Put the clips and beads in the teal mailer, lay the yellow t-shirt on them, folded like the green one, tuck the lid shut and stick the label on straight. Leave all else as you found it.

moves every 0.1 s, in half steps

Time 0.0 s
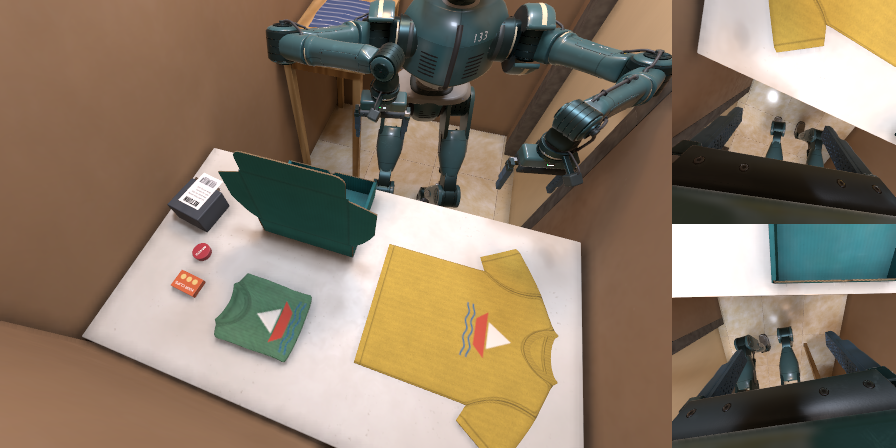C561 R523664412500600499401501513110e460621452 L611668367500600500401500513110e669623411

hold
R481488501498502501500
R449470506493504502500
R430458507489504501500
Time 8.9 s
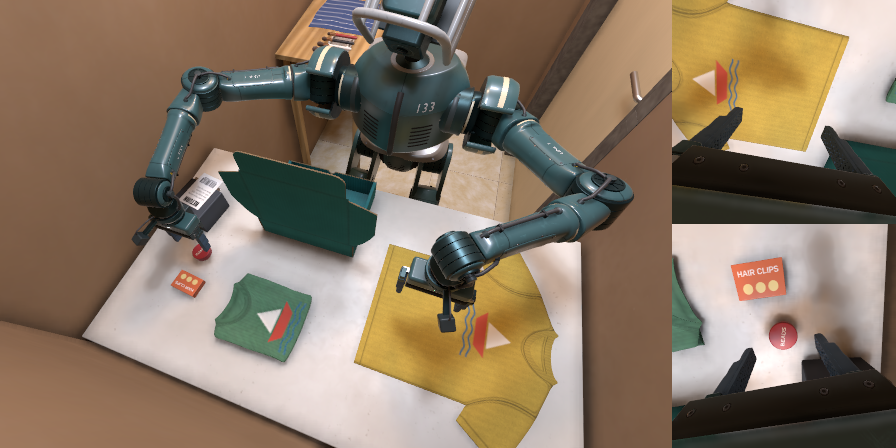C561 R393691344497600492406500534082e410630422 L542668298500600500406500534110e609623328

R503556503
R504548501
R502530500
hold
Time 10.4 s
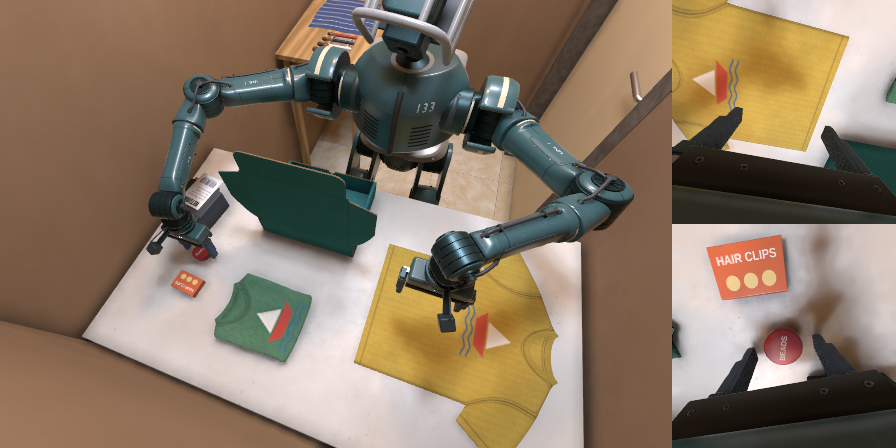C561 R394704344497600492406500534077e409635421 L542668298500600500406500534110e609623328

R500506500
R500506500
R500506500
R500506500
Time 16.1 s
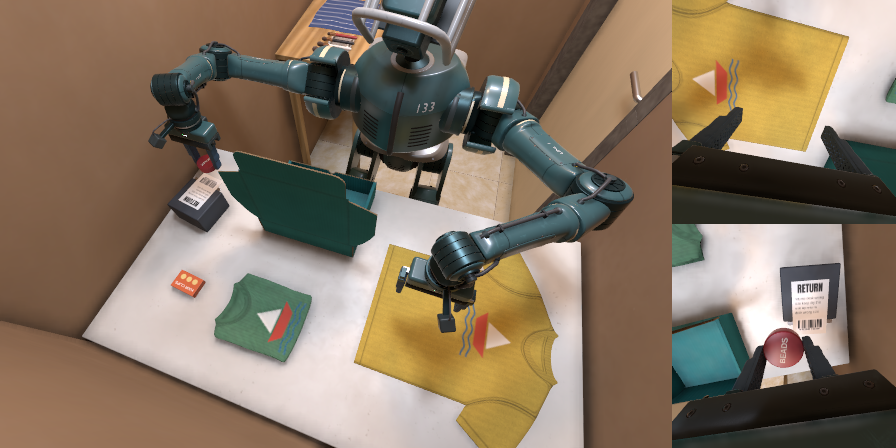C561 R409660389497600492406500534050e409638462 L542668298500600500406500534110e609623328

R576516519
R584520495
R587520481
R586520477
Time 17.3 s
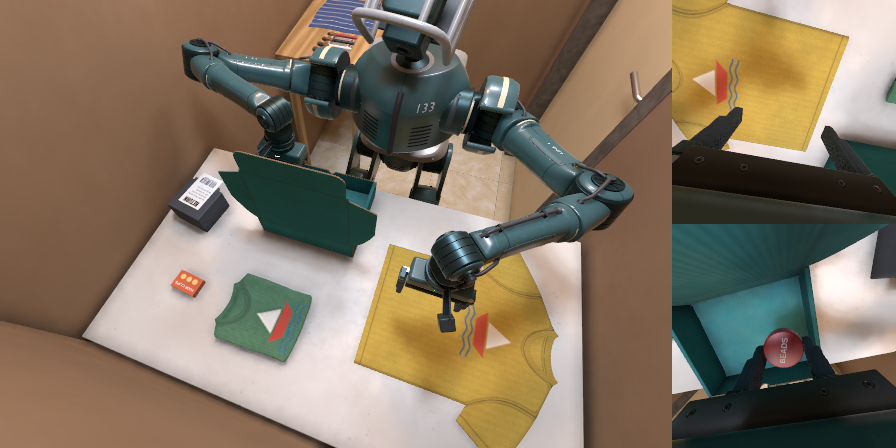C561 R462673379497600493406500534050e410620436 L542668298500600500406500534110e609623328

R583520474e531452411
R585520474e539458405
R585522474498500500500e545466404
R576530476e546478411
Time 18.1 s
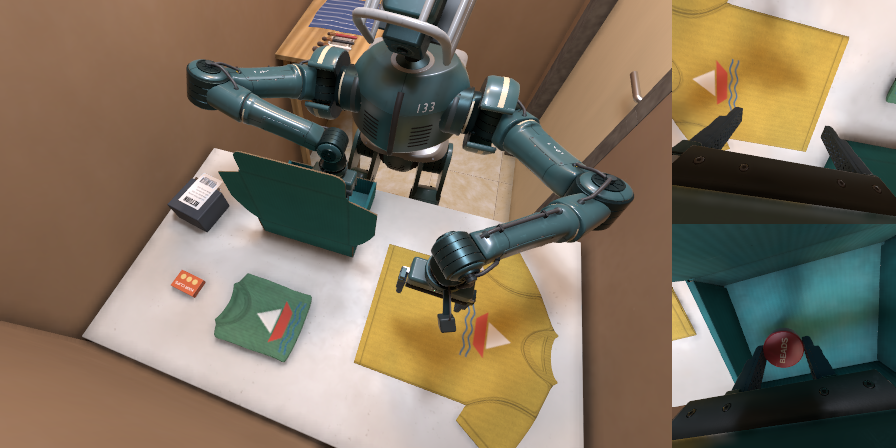C561 R490688371497600492406500534050e425613400 L542668298500600500406500534110e609623328

R502580499e507540467
R500550500e503524482
hold
hold
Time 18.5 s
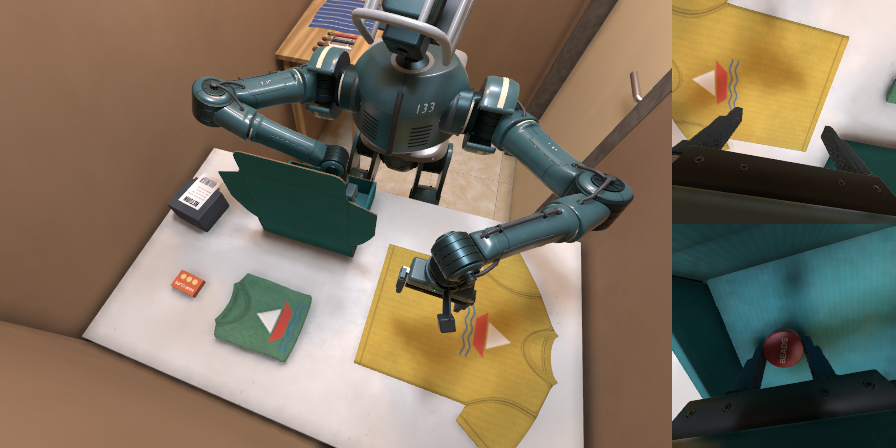C561 R491702371498600492406500534050e426618395 L542668298500600500406500534110e609624328

hold
hold
R500502500
R500506500
R500508500
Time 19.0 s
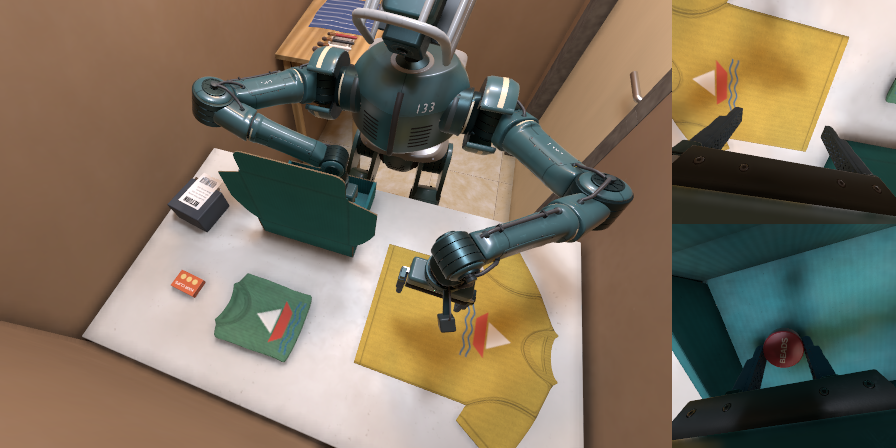C561 R491702371497600492406500534050e426618395 L542668298500600500406500534110e609623328

R500506500
R500506500
R500506500
R500506500
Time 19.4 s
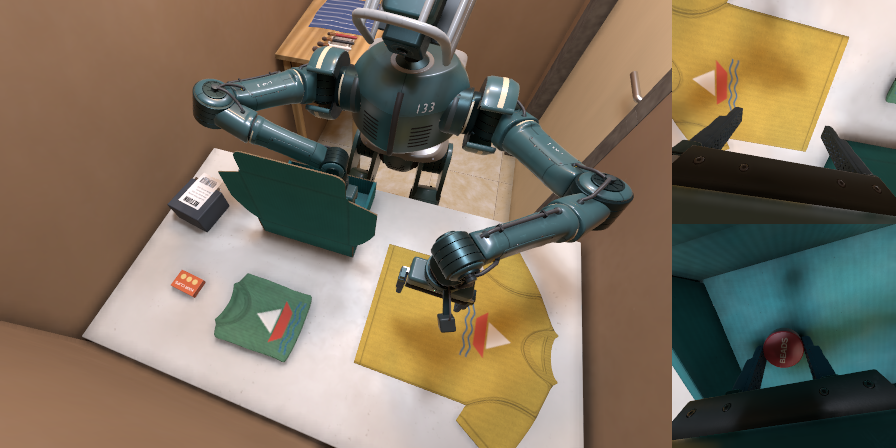C561 R491704371497600492406500534050e426619395 L542668298500600500406500534110e609623328

R500508500
R500508500
R500506500
R500506500
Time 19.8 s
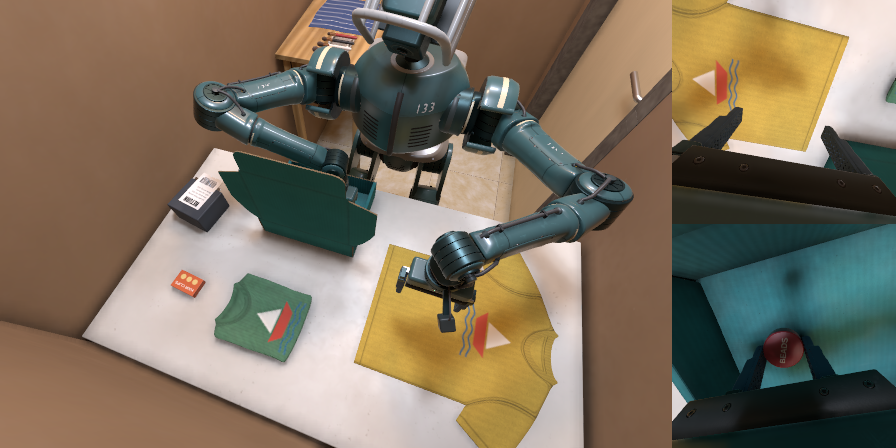C561 R491705371497600492406500534050e426620394 L542668298500600500406500534110e609623328

R500506500
hold
R500500500
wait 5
R500500500500500500520
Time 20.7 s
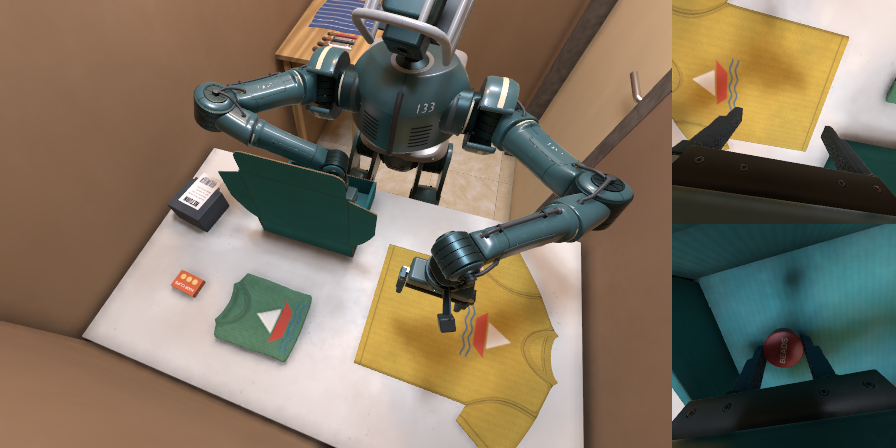C561 R491706371497600492406500534050e426620394 L542668298500600500406500534110e609623328

hold
hold
hold
hold
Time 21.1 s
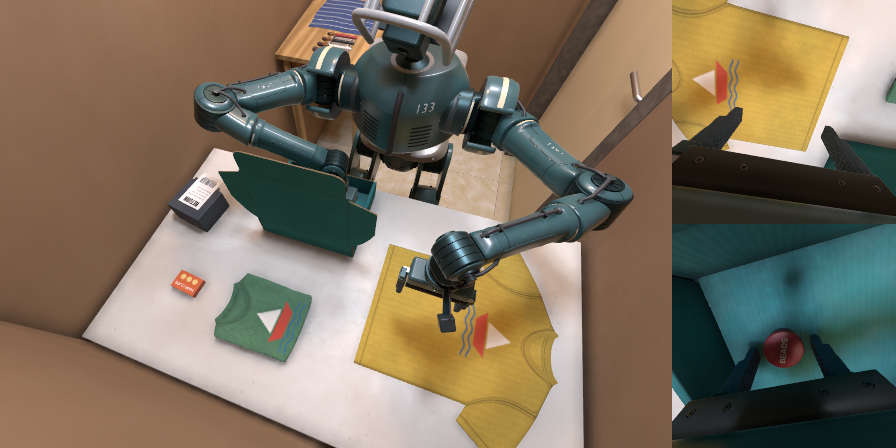C561 R491706371497600492406500534070e426620394 L542668298500600500406500534110e609623328

hold
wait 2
R498462500
R498424500
R500414500500498500500
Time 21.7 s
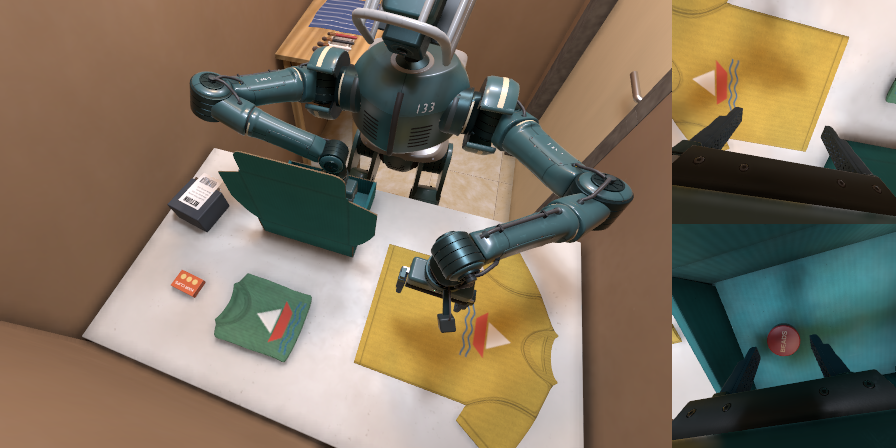C561 R491695371497600492406500534070e425616397 L542668298500600500406500534110e609623328

R496418499
R483422502
R467426508500500500504e478474561
R444444517500500502500
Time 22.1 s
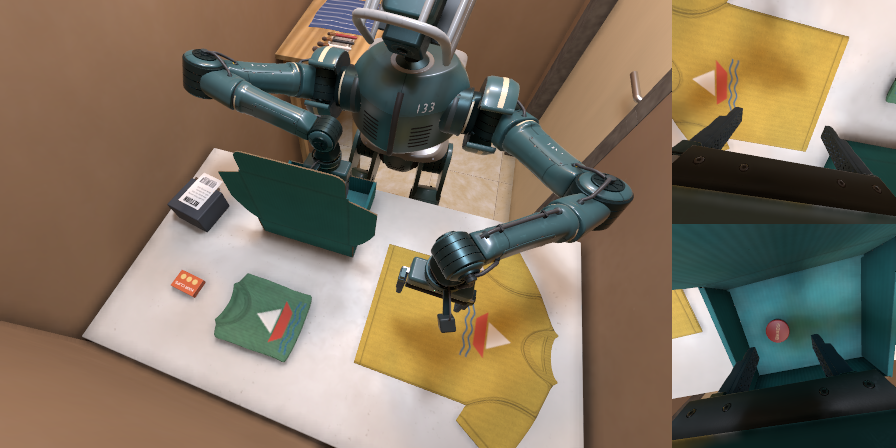C561 R486678372497600492406500533074e422610408 L542668298500600500406500534110e609623328

R427462520500500502503
R420476523
R420482523498500500500
R420486523498500501500
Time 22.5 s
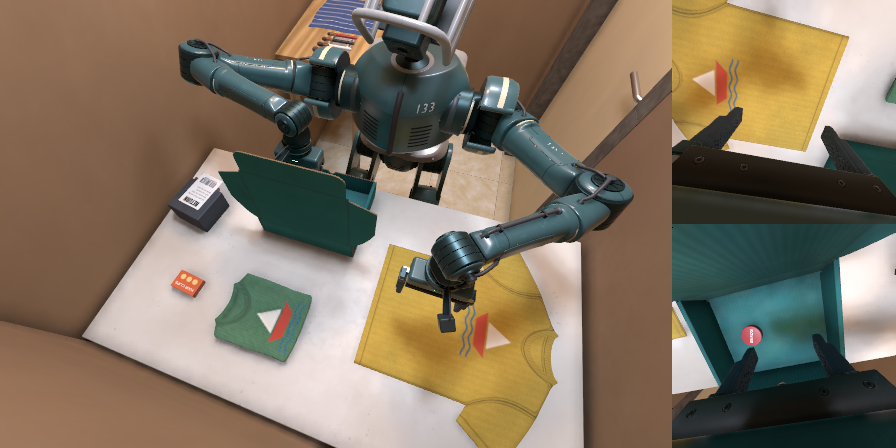C561 R468673377498599490406501533077e412616428 L542668298500600500406500534110e609623328

R418484522500500502505e478540587
R420484523500500502500e485538583
R422484523
R418484522
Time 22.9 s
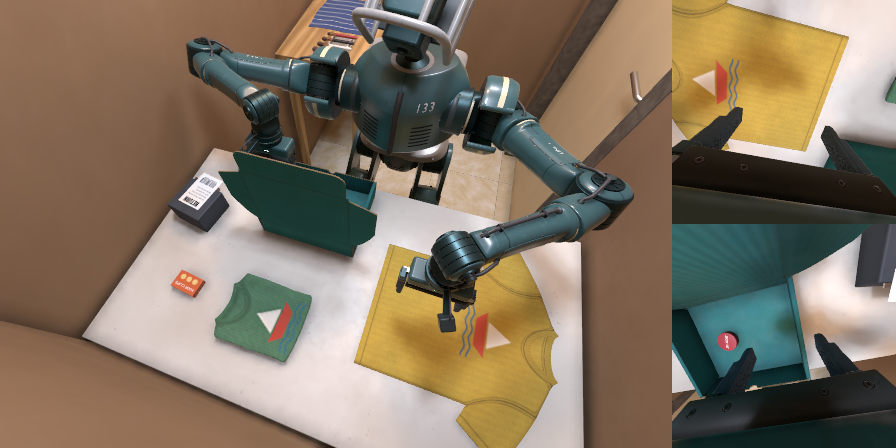C561 R453670382497599489406501533082e408625446 L542668298500600500406500534110e609623328

R416482522500502502505
R415482524
R415482524500500502500
R418484522498500501500
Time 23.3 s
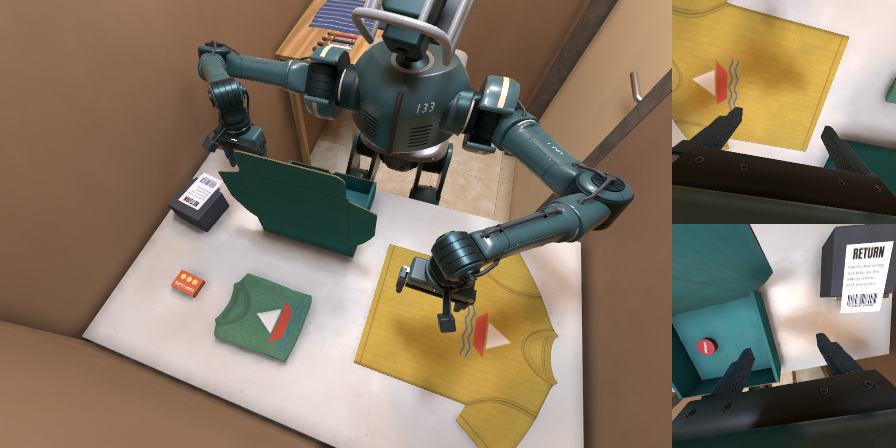C561 R435666387497599489406501533087e409636459 L542668298500600500406500534110e609623328

R420484521498500501505
R421484519500500502500
R418482514
R421484492497502503500
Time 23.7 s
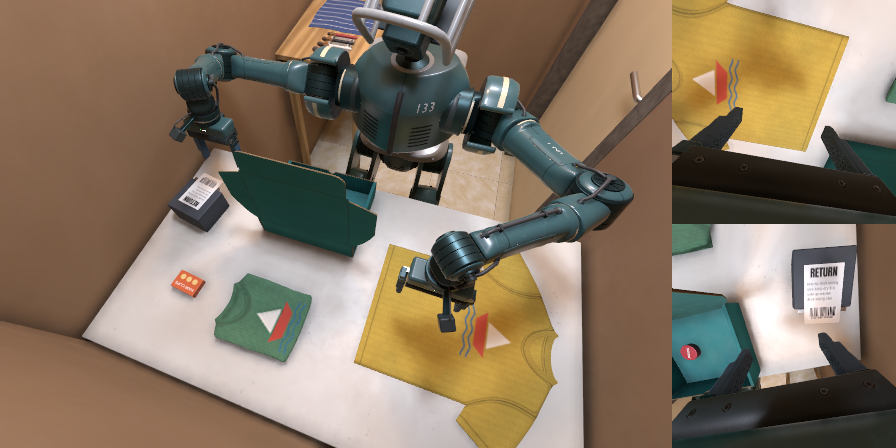C561 R415662391496599487406501533092e410641465 L542668298500600500406500534110e609623328

R428486467495502503504
R443490440495502503500
R460494422495504505500
R468496413495504505500e493452440
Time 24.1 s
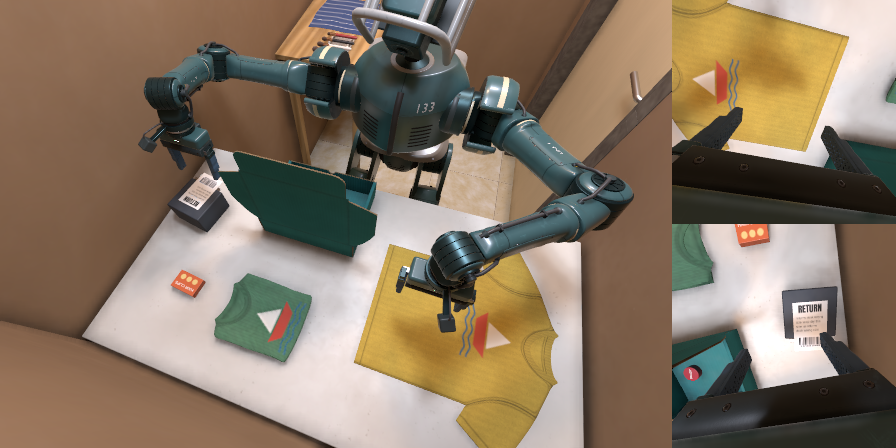C561 R403660378494598484406500535096e409636458 L542668298500600500406500534110e609623328

R470496414495504503500e496450441
R472494416493504504500
R473496419493502502503
R472496416493502502500
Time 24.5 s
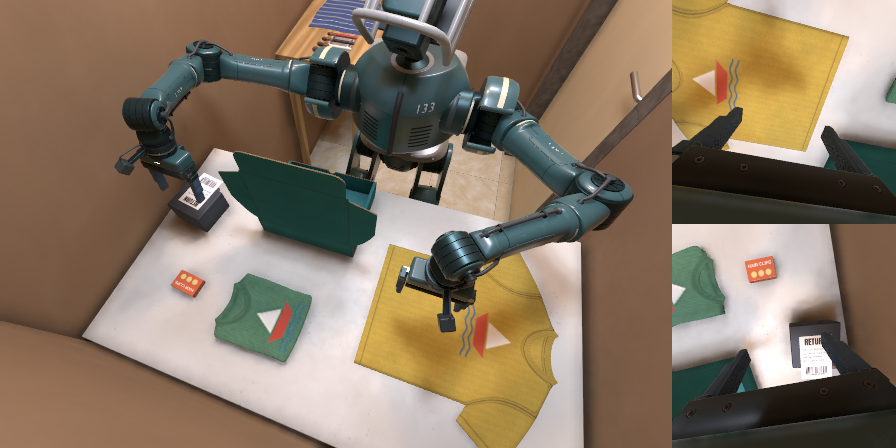C561 R396658360492598480407500537099e408626445 L542668298500600500406500534110e609624328

R473496419493504502500
R485498447495502503500
hold
hold
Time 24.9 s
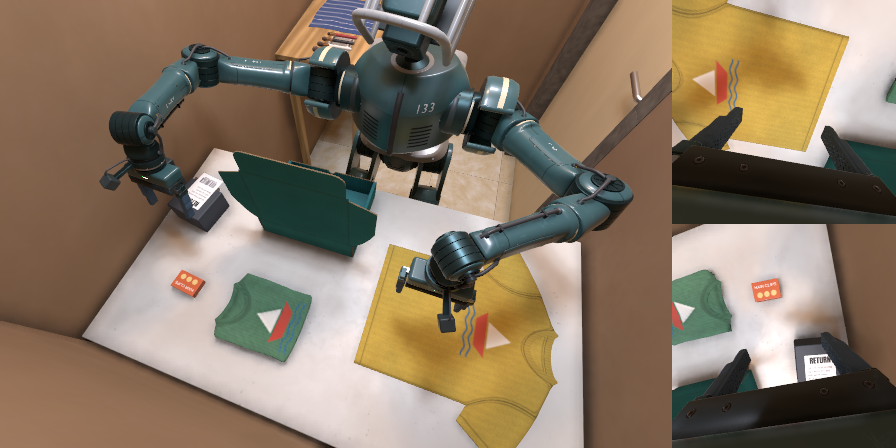C561 R394658351491597478408500538099e409623436 L542668298500600500406500534110e609624328

hold
R497520472498502501500
R491542446498504501500
R491550438498504501500
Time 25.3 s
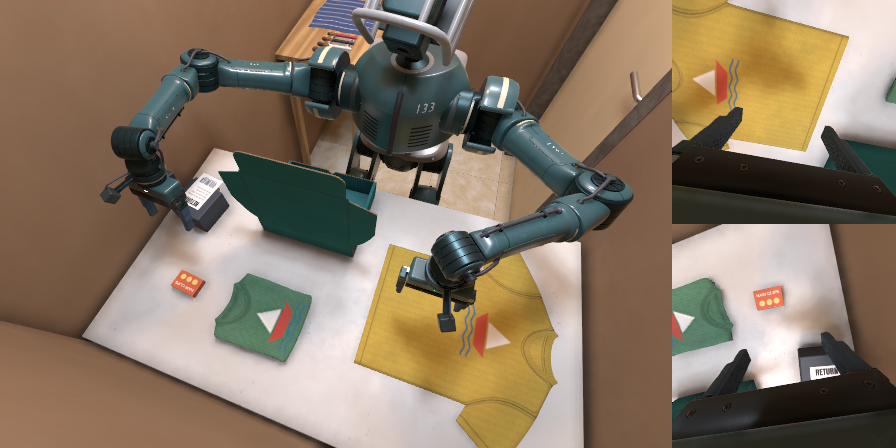C561 R392664344490597477408500540099e409623431 L542668298500600500406500534110e609624328

R493546440495502503500
R493546440493502502500
R491548440493504502500e510504451
R492554444495504503500
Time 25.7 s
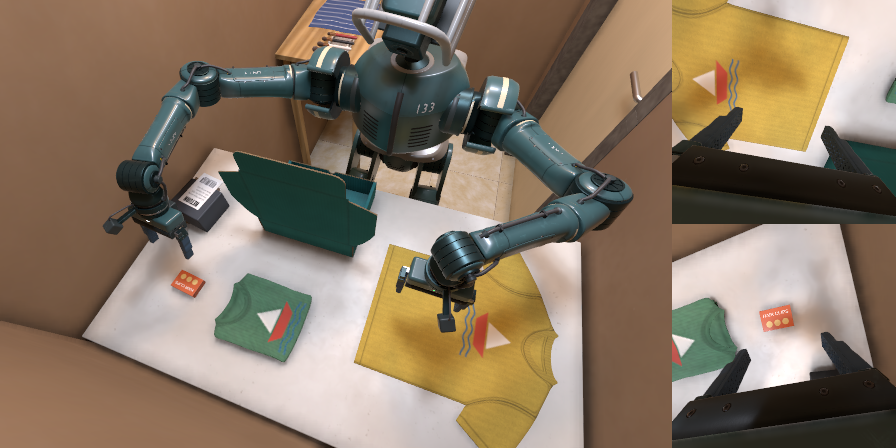C561 R390674331488596473409500542099e411625421 L541668298500600500406500534110e609623328

R494558451
R494564459498502501500
R496568468
R496572474
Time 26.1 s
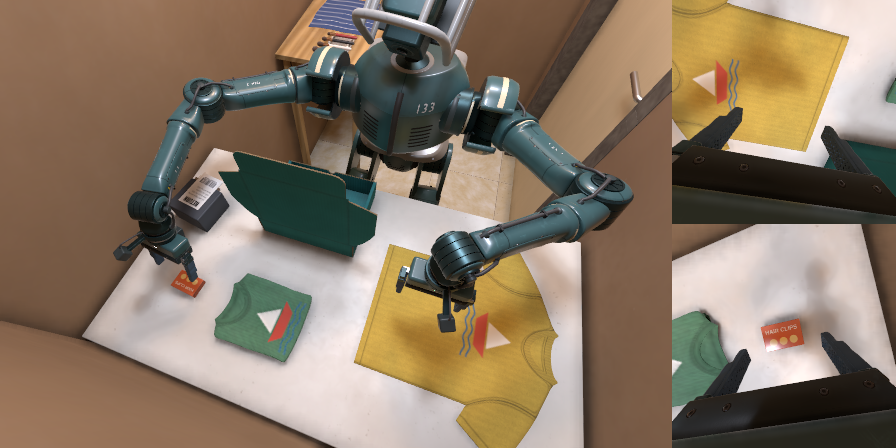C561 R389689322487595472410500543099e413630411 L542668298500600500406500534110e609623328

R497570479
R499544487
R501514496
hold
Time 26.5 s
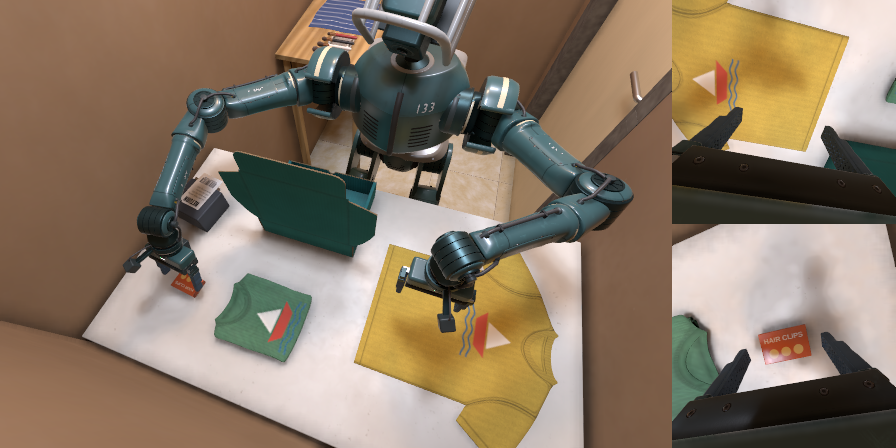C561 R389696320487595472410500543099e414634407 L542668298500600500406500534110e609623328

hold
R498510500
R499522498
R499526498
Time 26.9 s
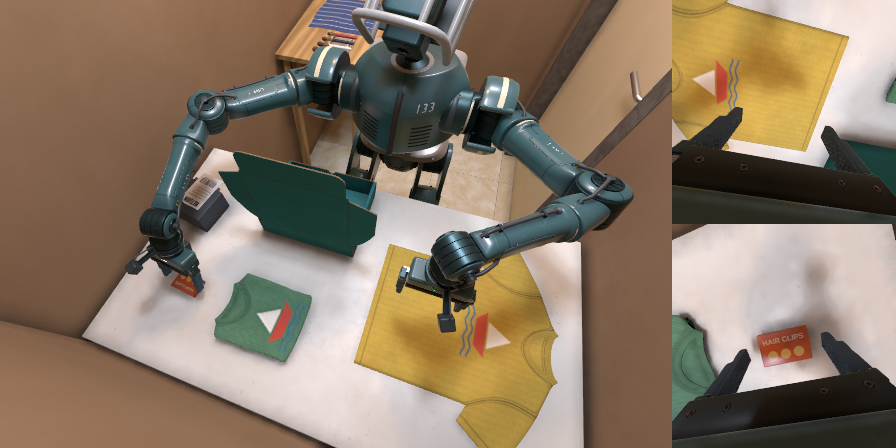C561 R389699320487595472410500543099e414635407 L542668298500600500406500534110e609624328

R500526498500498500497
R499526498
R499524498
R500516500
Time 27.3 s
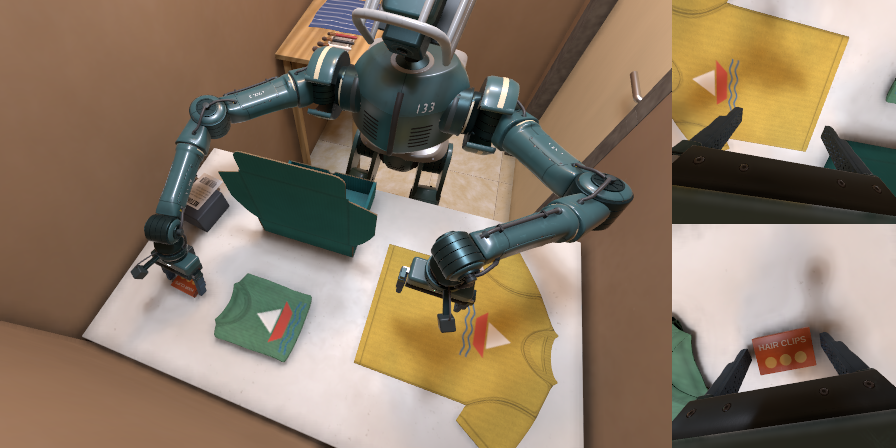C561 R389705319487595472410500543096e415638406 L542668298500600500406500534110e609624328

hold
hold
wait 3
R500500500500500500497
hold
